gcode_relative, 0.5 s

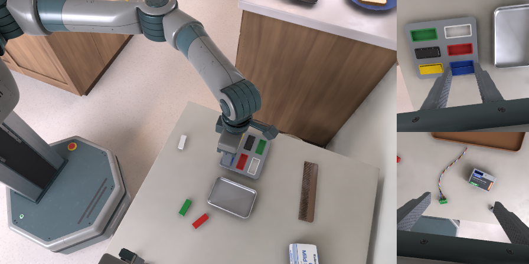R 698 -225 159, 0 0 -100, 0 -100 0, 128. L 766 204 39, 0 0 -100, 5 -100 0, 45. Camera 834 -151 791, -21 44 -87, 92 40 -1

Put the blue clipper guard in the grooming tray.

T2 G91 G1 X1.5 Y1.4 Z-2.1 A0.0 B0.2 C-0.9 S35.4
